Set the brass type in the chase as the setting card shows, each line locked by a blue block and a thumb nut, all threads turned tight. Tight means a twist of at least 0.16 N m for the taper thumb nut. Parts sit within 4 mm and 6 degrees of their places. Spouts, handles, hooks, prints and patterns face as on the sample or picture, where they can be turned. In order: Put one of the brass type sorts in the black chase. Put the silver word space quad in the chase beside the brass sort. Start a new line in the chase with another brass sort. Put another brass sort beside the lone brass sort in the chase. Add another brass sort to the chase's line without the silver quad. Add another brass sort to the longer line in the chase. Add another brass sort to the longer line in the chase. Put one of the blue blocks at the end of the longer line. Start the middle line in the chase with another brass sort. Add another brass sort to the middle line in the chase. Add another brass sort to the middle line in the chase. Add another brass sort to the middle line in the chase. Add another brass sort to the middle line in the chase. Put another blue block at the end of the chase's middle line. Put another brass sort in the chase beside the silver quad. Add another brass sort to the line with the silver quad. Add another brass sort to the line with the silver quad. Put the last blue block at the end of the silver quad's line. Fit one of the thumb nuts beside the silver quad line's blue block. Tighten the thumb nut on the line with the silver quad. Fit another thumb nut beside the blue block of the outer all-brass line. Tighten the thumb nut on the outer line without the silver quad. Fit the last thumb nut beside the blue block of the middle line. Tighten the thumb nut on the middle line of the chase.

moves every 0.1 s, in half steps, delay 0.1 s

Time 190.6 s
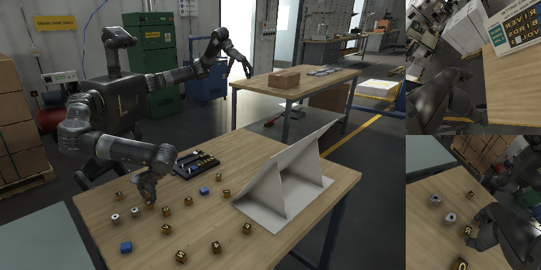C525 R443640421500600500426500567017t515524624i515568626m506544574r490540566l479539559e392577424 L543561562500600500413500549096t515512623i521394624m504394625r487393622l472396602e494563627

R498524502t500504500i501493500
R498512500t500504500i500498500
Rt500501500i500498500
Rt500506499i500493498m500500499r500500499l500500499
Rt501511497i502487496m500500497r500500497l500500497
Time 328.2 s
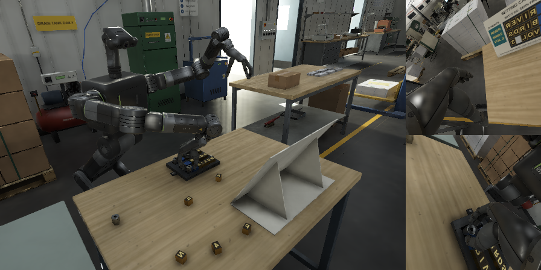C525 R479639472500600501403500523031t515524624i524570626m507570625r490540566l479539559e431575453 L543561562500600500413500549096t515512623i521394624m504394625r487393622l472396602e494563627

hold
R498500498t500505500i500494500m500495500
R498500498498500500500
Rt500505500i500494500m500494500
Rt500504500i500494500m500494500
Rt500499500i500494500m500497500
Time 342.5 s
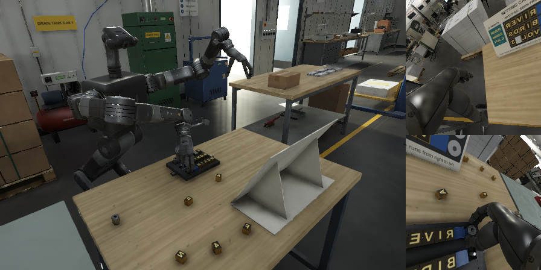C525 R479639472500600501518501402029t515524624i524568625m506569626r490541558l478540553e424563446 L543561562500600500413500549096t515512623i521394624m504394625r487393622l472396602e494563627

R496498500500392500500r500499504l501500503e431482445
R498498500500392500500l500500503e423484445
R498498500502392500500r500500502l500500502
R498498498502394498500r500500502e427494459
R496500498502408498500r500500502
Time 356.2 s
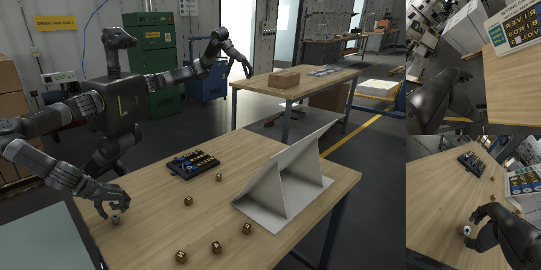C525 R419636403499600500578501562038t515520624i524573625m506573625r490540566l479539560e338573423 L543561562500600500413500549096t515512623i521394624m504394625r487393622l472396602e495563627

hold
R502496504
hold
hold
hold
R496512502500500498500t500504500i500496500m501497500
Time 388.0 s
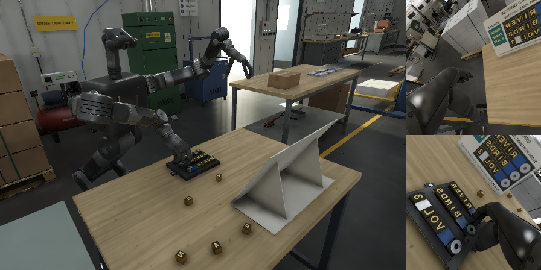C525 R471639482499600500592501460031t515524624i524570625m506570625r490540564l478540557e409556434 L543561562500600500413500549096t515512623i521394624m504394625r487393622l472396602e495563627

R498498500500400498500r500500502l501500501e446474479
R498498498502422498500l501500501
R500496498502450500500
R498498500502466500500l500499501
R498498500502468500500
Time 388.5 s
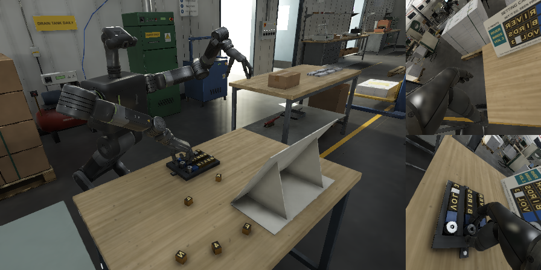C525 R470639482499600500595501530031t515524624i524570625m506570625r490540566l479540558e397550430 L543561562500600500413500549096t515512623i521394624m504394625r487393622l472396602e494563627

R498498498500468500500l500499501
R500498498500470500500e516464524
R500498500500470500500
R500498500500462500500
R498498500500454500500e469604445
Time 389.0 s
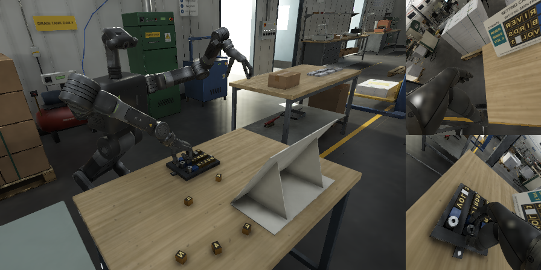C525 R471639482499600499580501560031t515524624i524570625m506570625r490540566l479539559e398547431 L543561562500600500413500549096t515512623i521394624m504394625r487393622l472396602e495563627

R494500496500450500500
R494498498500448498500
R496498502500438498500
R498498502500420500500
R500498500500406500500e554546521
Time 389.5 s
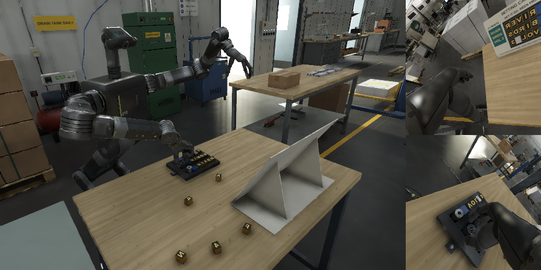C525 R470639482500600499544501590031t515524624i524570625m506570625r490540566l479539559e396565426 L543561562500600500413500549096t515512623i521394624m504394625r487393622l472396602e495563627

R498498500500396500500
R498498500500392500500e581524547
R498498500500390500500e583512558
R496500500500388500500
R496500500498388500500e573500565
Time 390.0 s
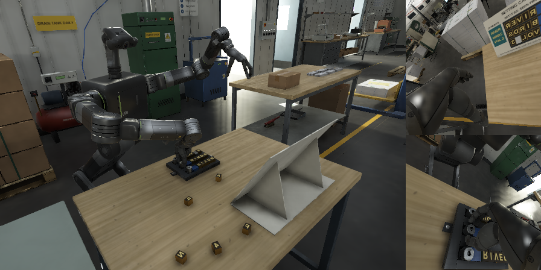C525 R471639482500600500451500587031t515524624i524570625m506570625r490540566l479539559e414574435 L543561562500600500413500549096t515512623i521394624m504394625r487393622l472396602e495563627

R498500500498390500500
R498498498498390500500e555488561
R498498498498394498500
R498498496498408498500
R496498498498430500500e520488526
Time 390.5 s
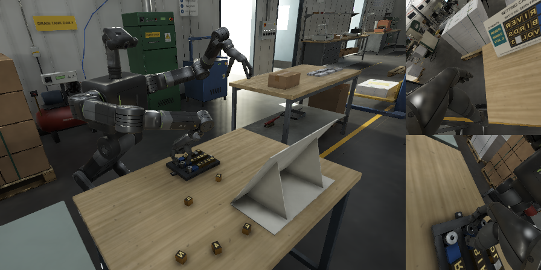C525 R471639482501600501400501507031t515524624i524570625m506570625r490540566l479539559e429572450 L543561562500600500413500549096t515512623i521394624m504394625r487393622l472396602e495563627

R496498498498462500500
hold
hold
R500500500t500501500i500499500m500499500
R500500500t500505500i500495500m500495500
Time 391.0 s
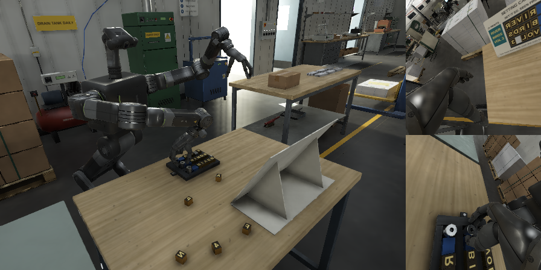C525 R471639482500600500402500482031t515524624i524570625m506570625r490540566l479539559e431571453 L543561562500600500413500549096t515512623i521394624m504394625r487393622l472396602e495563627

Rt500505500
Rt500505500i500495500m500495500
R496498500500500500500t500505500i500495500m500495500
Rt500499500i500495500m500495500
R498498498t500506498i499497499m500498499
R498498498500504500500t502517494i499494497m500494496r500500497l500501498
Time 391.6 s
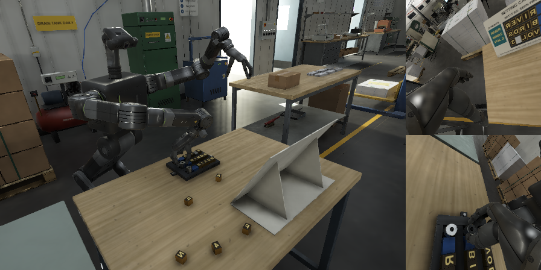C525 R471639482500600500402500482020t515528625i524563626m506564626r490540566l479539559e431571454 L543561562500600500413500549096t515512623i521394624m504394625r487393622l472396602e495563627

R498498500500528500500t503527490i498489496m499489495l501500497
R498498500500556500500t503528490i498488496m499488495r500500497l501501497
R498498498500578500500t503527490i498487496m499487495r500500497l501501497e478512474
R496498500500594500500r500500497
R496498500500602500500r500500497l500500498e457508451
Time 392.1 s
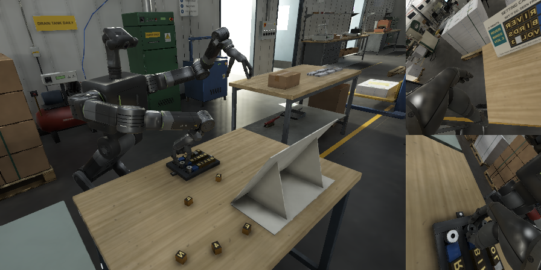C525 R471639482500600500402500519016t515532624i524563625m506563625r490540562l479540556e429573450 L543561562500600500413500549096t515512623i521394624m504394625r487393622l472396602e495563627

R496498500500602498500r500500497l500500498
R498498500500602498500e437498441
R498498500500602500500r500501498l500501498
R498498500500602500500e431490447
R498498500502600498500
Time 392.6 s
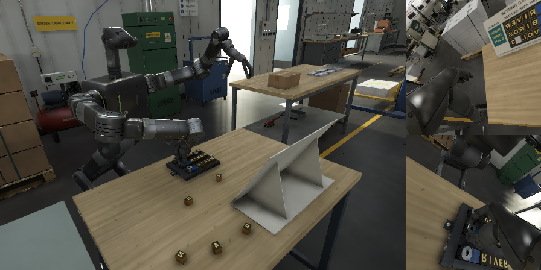C525 R471639482499600499467501594016t515531624i524562625m506563625r490541558l479541552e411573433 L543561562500600500413500549096t515512623i521394624m504394625r487393622l472396602e495563627

R498498500500602498500r499501498l500501499e427480457
R498498500500602500500e433464467
R500498500502592498500
R500498500500580498500r500502499e470448493
R500498500500570500500e492432508
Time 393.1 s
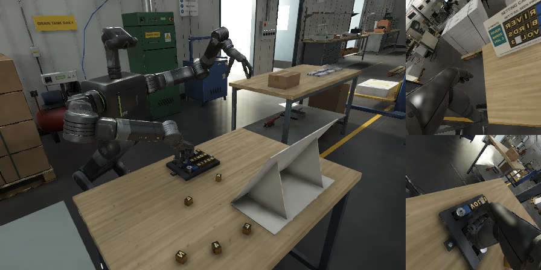C525 R470639482499600500547501589016t515531624i524562625m506563625r490542556l478542551e397567426 L543561562500600500413500549096t515512623i521394624m504394625r487393622l472396602e495563627

R502498502500554500500
R502498500500542498500e515422528
R500498500500536498500
R500498500500534500500e517446528
R500498500500534502500
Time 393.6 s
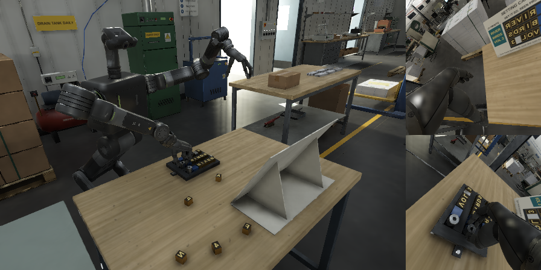C525 R470639482500600500582500557016t516531624i524562625m506562625r490543556l478542551e398547431 L543561562500600500413500549096t515512623i521394624m504394625r487393622l472396602e495563627

R498500502500542502500e488544478
R498500502500562500500e479596456
R500498498500582498500
R500498498500594498500
R502498498498598500500
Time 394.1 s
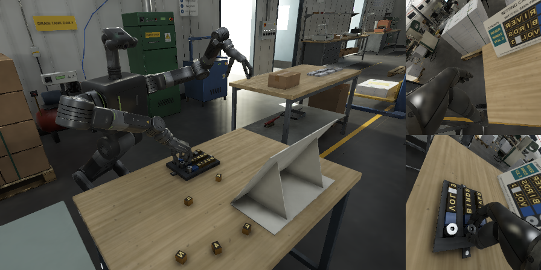C525 R470639482499600500599501511016t515531624i524562625m506563625r490543556l478542551e396558427 L543561562500600500413500549096t515512623i521394624m504394625r487393622l472396602e495563627

R502498498500590500500
R500498498500576498500
R500498498498556500500
R500498498498540500500e538500527
R500498496500532500500
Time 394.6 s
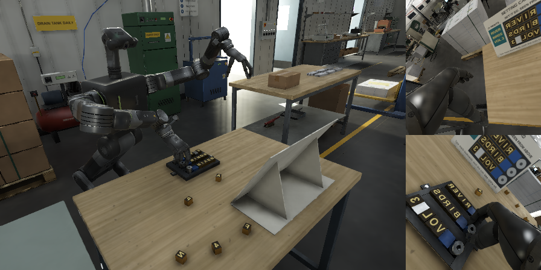C525 R470639482500600500581500442016t514531624i524562625m506563625r490543556l478542551e410565433 L543561562500600500413500549096t515512623i521394624m504394625r487393622l472396602e495563627

R500498496500530500500
R500498496500530502500
R498498496500532502500
R498498496500532500500e524492520
R498498496500530500500t508527489m500487494
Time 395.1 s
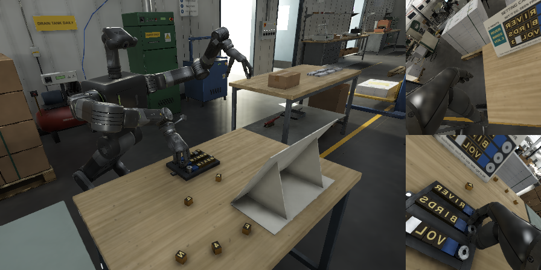C525 R471639482500600500562500422016t511531624i525561625m506563625r490543556l478542551e416566438 L543561562500600500413500549096t515512623i521394624m504394625r487393622l472396602e495563627

R498498496500530502500
R496498494500532502500
R496498494500532502500t509527489i497490496e518504516
R496498496500532500500
R496498496500532500500
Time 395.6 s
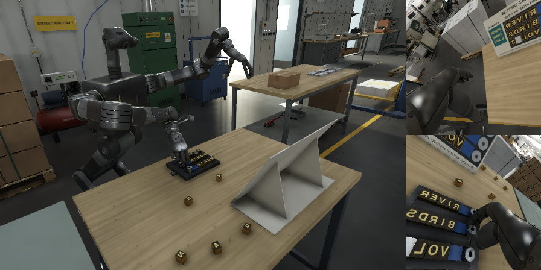C525 R471639482500600500539500408016t511531624i524560625m506563625r490543556l478542551e421566442 L543561562500600500413500549096t515512623i521394624m504394625r487393622l472396602e495563627

R496498496500532502500t511528489
R496498496500532502500
R496498496500530502500e516494518
R496498496500520502500
Rt513528489
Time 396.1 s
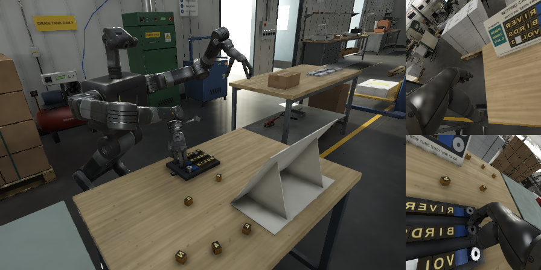C525 R471639482501600500512500401016t511531624i524560625m506563625r490543556l478542551e425567446 L543561562500600500413500549096t515512623i521394624m504394625r487393622l472396602e495563627

hold
hold
Rt508516495i498494498m499492497
R496496496t500502500i500499500m500499500
Rt500499500i500501500m500501500
R496496498502502500500t500499500i500502500m500502500
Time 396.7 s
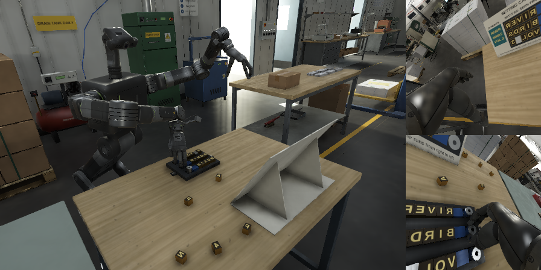C525 R471639482500600499509499400017t510530624i524560625m506563625r490543556l478542551e426566447 L543561562500600500413500549096t515512623i521394624m504394625r487393622l472396602e495563627

Rt501500500i500502500m500503500
R496496500t501499500i500503500m500503500
R498488500t502493499i500508500m500508500r500499502l500499501e502484506
R496474500t504490499i500510500m500508500r500498506l501498505e498468504
R490458494500494500500t503493500m500505500r500499504l500499503e490450502
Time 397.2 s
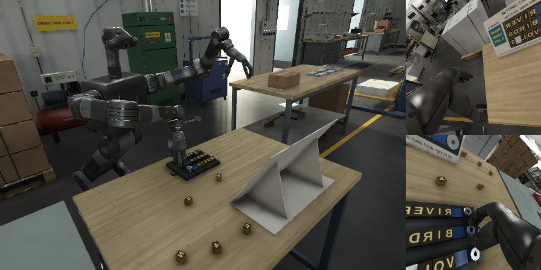C525 R471637482500600500509500400030t512524624i524568625m506570625r490542557l478541552e425563447 L543561562500600500413500549096t515512623i521394624m504394625r487393622l472396602e495563627

R482450486500486502500t502498501m500502500r500497504l501498503e474450486
R469452471500472500500t501501501r500498504l501499504e451458463
R453460457502456500500
R437470441502442500500l500500503
R425476431500430500500r500500502
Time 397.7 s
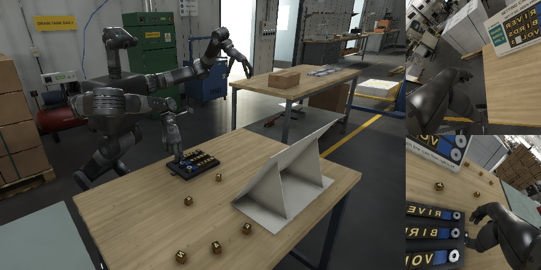C525 R465627476500600500529500404039t514520625i524573625m506574625r490539564l479539558e414553439 L543561562500600500413500549096t515512623i521394624m504394625r487393622l472396602e495563627

R419476429500426500500l500500501
R419476431500426502500r500501501
R425478435500430502500r500501501
R429480437500434500500
R435482439500438500500
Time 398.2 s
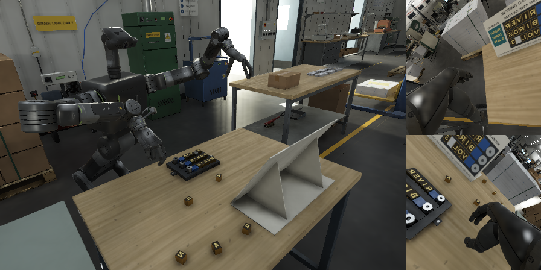C525 R445621458499600501582501442039t514520625i524573625m506574625r490540566l479539559e366558421 L543561562500600500413500549096t515512623i521394624m504394625r487393622l472396602e495563627

R441482445500442502500
R451484455498452500500
R467488469498468498500
R482494484500482500500
R492498494500492502500
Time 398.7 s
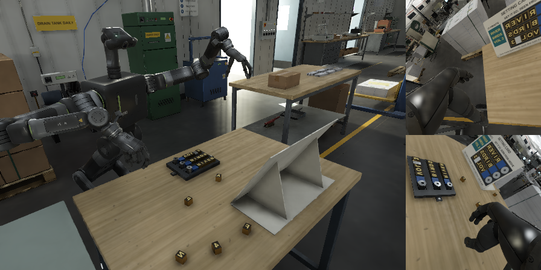C525 R431617445500600500599500485039t514520625i524573625m506574625r490540566l479539559e331573426 L543561562500600500413500549096t515512623i521394624m504394625r487393622l472396602e495563627

hold
hold
R500498502
hold
hold
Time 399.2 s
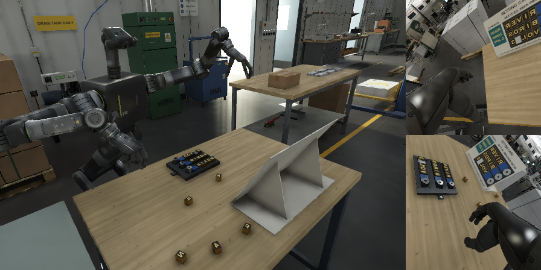C525 R430617444499600500599501488039t514520625i524573625m506574625r490540566l479539559e330574426 L543561562500600500413500549096t515512623i521394624m504394625r487393622l472396602e495563627

hold
hold
hold
hold
hold
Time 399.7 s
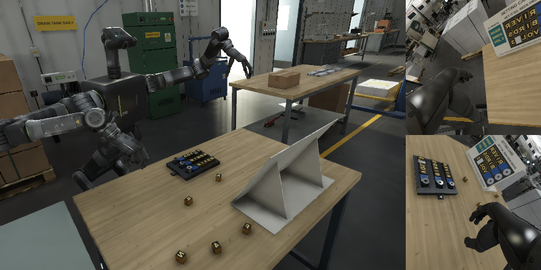C525 R430617444499600500599501488039t514520625i524573625m506574625r490540566l479539559e330573426 L543561562500600500413500549096t515512623i521394624m504394625r487393622l472396602e495563627

done
